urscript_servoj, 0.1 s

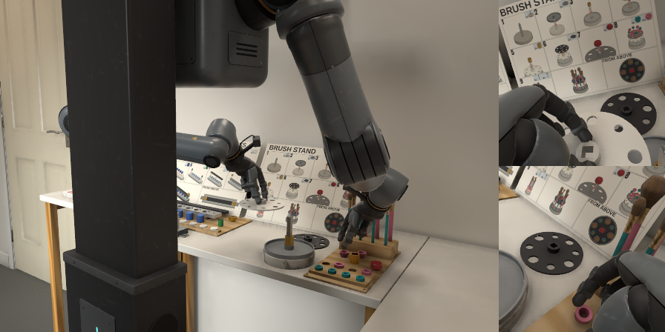R joints 2 23 -23 87 51 -50 -13, 477 -145 866, -22 31 -93, 88 48 -5, 21, tips 17 20 123, 26 73 125, 6 44 75, -13 40 67. L joints -9 37 -55 118 -23 -62 98, 390 80 962, 9 -32 -94, -93 -37 4, 7, tips 17 -33 123, 25 -68 125, 6 -45 64, -14 -43 57. Torso joints 886. Base. Camera -528 -605 1250, 77 61 -17, 62 -78 1
servoj([0.0348, 0.3998, -0.4086, 1.5213, 0.8900, -0.8717, -0.2188]) # right
rq_move(198) # right
set_thumb([0.017, 0.020, 0.123]) # right
set_index([0.026, 0.073, 0.125]) # right
set_middle([0.006, 0.044, 0.075]) # right
set_ring([-0.013, 0.040, 0.067]) # right
servoj([-0.1505, 0.6380, -0.9643, 2.0541, -0.3955, -1.0825, 1.7039]) # left
rq_move(236) # left
set_thumb([0.017, -0.033, 0.123]) # left
set_index([0.025, -0.068, 0.125]) # left
set_middle([0.006, -0.045, 0.064]) # left
set_ring([-0.014, -0.043, 0.057]) # left
set_torso([0.886])
set_base([0.000, 0.000, 0.0000])

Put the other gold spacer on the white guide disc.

servoj([0.0313, 0.4096, -0.3666, 1.4852, 0.9031, -0.8377, -0.2066]) # right
rq_move(196) # right
set_middle([0.006, 0.044, 0.074]) # right
servoj([-0.1502, 0.6389, -0.9640, 2.0543, -0.3926, -1.0811, 1.7022]) # left
rq_move(255) # left
set_thumb([0.018, -0.042, 0.120]) # left
set_index([0.025, -0.059, 0.122]) # left
set_ring([-0.013, -0.042, 0.057]) # left
set_base([0.000, 0.000, -0.0001])
